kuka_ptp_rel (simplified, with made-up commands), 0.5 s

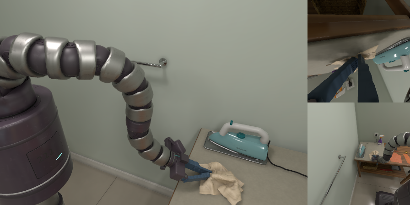R joints -19 33 -11 22 14 -22 11, 626 345 849, 76 39 -52, -34 92 19, 1. Torso joints 438. Camera 689 -321 1599, -37 77 -52, 91 42 -2

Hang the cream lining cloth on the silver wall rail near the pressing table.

PTP_REL {A1 -0.28, A2 -1.21, A3 -0.33, A4 0.87, A5 0.12, A6 0.26, A7 0.53}
GRIP(0.2)
